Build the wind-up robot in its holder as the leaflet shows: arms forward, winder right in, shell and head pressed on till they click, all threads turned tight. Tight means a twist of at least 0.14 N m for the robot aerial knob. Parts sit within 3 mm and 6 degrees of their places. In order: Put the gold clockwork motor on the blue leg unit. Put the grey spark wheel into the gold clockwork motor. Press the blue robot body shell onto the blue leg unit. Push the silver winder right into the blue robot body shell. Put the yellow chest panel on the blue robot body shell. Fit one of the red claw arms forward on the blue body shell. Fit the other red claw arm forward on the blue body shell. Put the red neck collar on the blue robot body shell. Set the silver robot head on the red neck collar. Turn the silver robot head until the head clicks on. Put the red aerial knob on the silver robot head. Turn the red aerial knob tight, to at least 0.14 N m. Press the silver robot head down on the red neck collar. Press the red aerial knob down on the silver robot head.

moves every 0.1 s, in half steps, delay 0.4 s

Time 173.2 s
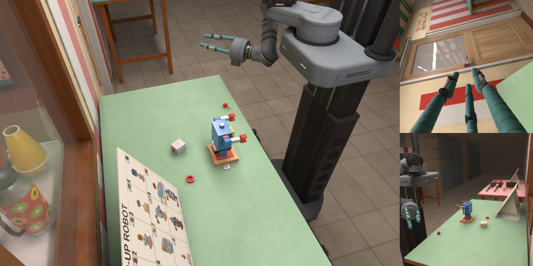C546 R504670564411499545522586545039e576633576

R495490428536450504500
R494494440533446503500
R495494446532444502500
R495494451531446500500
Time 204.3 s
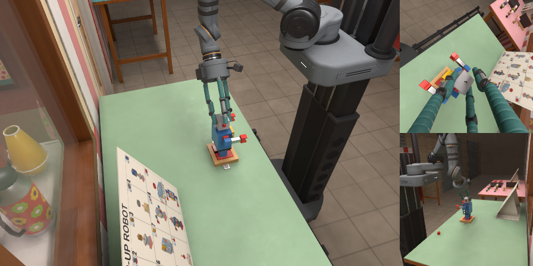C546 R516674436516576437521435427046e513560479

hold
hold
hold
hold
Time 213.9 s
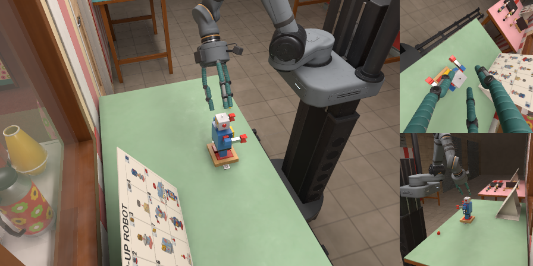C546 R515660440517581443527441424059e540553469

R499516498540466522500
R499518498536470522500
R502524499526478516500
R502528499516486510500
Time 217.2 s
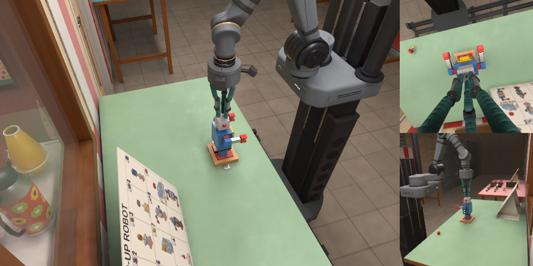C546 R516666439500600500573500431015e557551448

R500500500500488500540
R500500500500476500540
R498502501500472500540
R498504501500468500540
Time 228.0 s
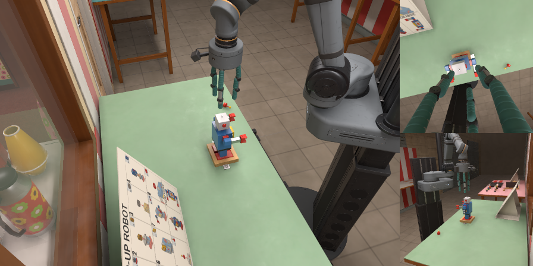C546 R519657445499600501436499576063e564551422

B471527441
B473522447
B477518454
B481514463
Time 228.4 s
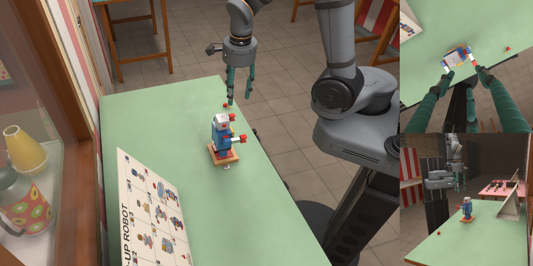C546 R531657448500600501454499589063e570551415

B485510472
B490506481
B495503490
hold
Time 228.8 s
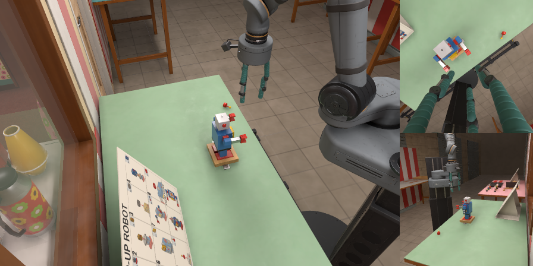C546 R540657450500600501467499594063e574551413

hold
hold
hold
R499502503500500500460
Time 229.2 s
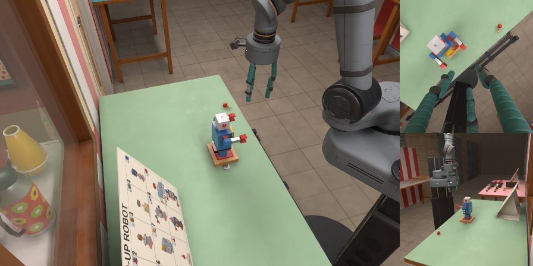C546 R545657450500600501473499596063e577551411

R494520523501504502500
R489540548502508504500
R483558573503514505500
R478572590504518507500
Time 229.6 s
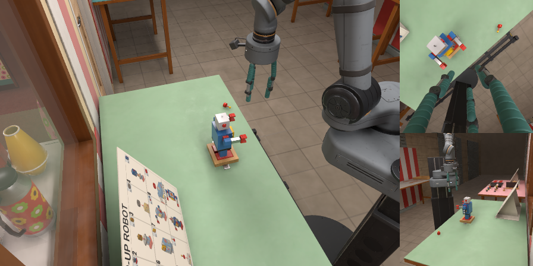C546 R545657450500600501473499596062e576551411

R477578597503520510500
R479578596503522510500
R481578595505524511500
R479578596505524511500
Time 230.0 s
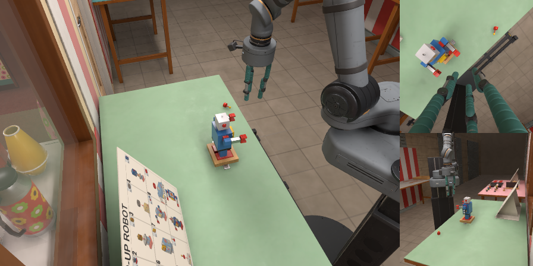C546 R542667462498600502481497598033e569557426

R481580595505522511500
R483580594505520511500
R483578585506518508500
R481574573506514508500
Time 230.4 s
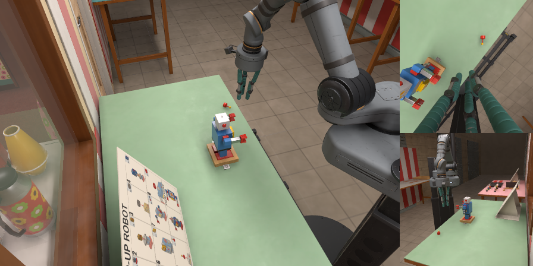C546 R538684483492600505497495600023e563570446

R484562544
R491546522504504503500
R496524509
hold
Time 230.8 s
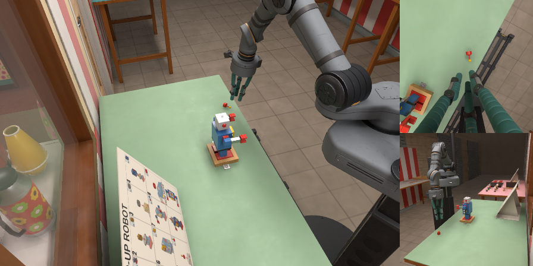C546 R534702501488599508511493599023e560586462

hold
hold
R495510498
R488520499499504503500
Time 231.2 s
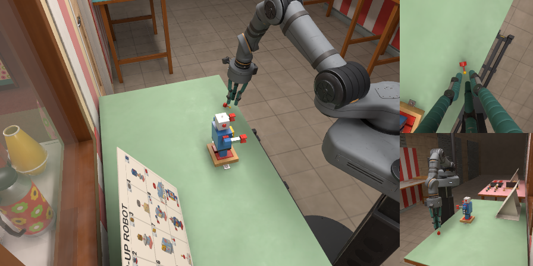C546 R532710506487599510514492599023e559591465

R488532499
R494538501
R498530501
R500516500
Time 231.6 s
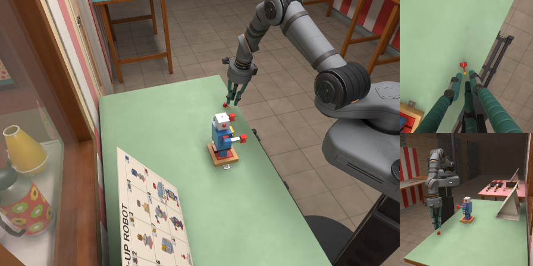C546 R532712506487599510515492599023e558593466

R500506500
hold
hold
R499500503502500499477
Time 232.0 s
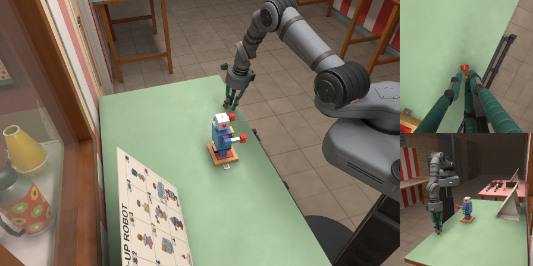C546 R530718506486599510516492598023e557598467

hold
R500500500
hold
hold
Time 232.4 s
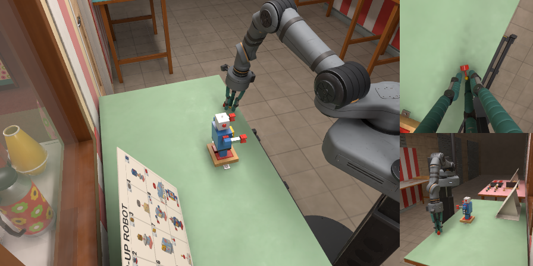C546 R530719506486598510516492598021e557598467

hold
hold
hold
hold
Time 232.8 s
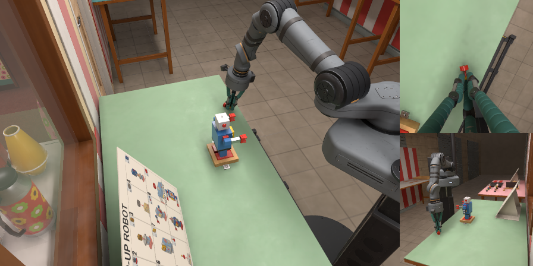C546 R530719506486598511516491598009e557598467

hold
R499482498
R498464492499498498500
R496448475503488487500
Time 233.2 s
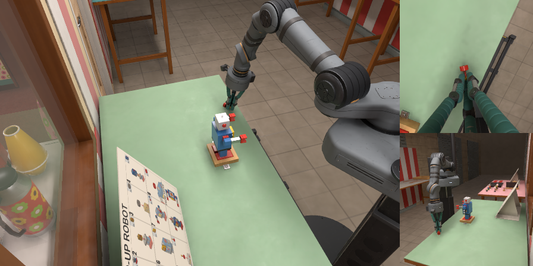C546 R530719506486598511516491598008e557598467

R493438461507476474500e470454441
R490436449510468463500e457462421
R491438442514464457500
R491440442516462456500
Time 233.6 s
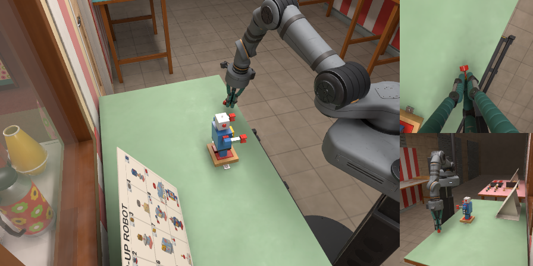C546 R530713505487599511514491599008e557595466

R490444445515462454500
R489448447517460453500
R490450449517460453500
R490450449517460453500
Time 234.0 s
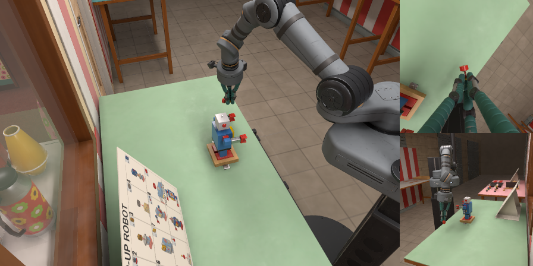C546 R528700494509598519486482598008e549586451

R491452451517460453500
R488454450517460453500
R488454450517460453500
R488454450517460453500
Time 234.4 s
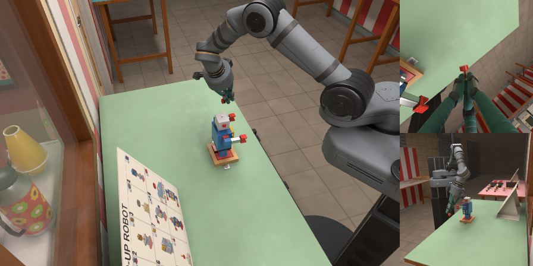C546 R526687481534586538449483584008e537584429

R490454449518462455500
R489452447518462455500
R488452446517460453500
R487452444517460453500
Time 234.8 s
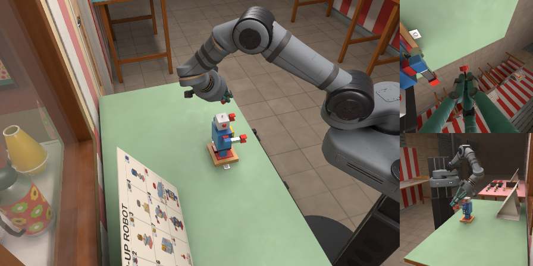C546 R523676471545566560423496563008e530586413

R488448441517462453500
R487446435517462453500
R486448429516462456500
R485462422513468464500
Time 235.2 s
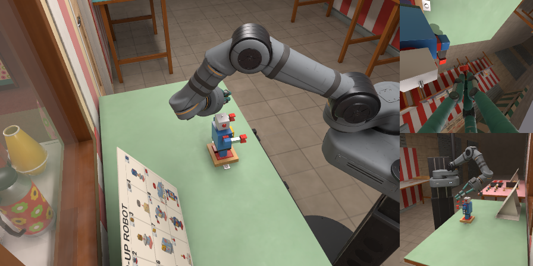C546 R520666459543543579410518539008e527589397

R486484424511478472500
R493514452507488483500
R495534482
R499526498
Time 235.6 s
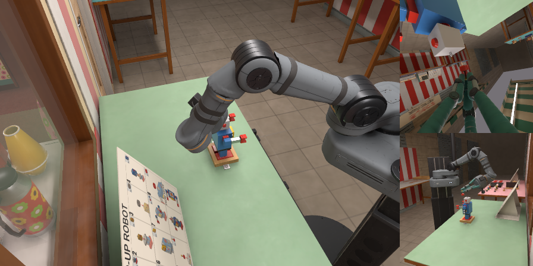C546 R517656446531525592411540519008e528589384

R501510502
hold
hold
hold
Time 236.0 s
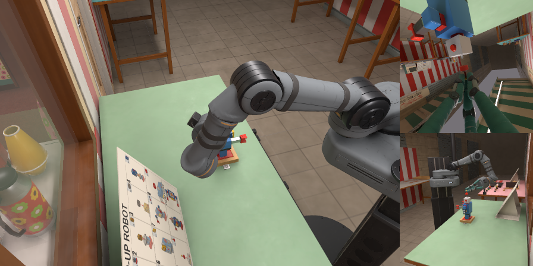C546 R515659437526518595414549515008e527595373

R497504499
R496506497503500501500
R496508497
R497510499
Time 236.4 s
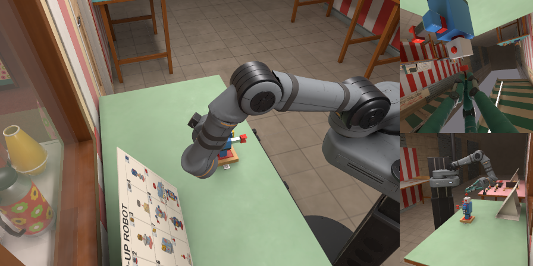C546 R516660437526518595414549514008e527596373

R500512500
R500512500
R500512500
R500512500
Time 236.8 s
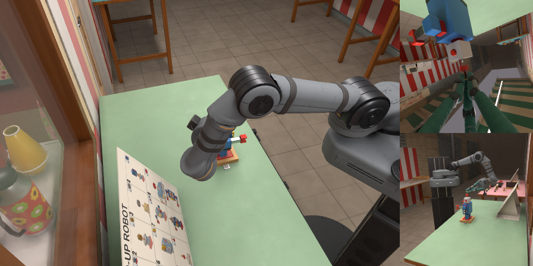C546 R515661437526517595414548515008e526598373

R500510500
hold
hold
R500500500
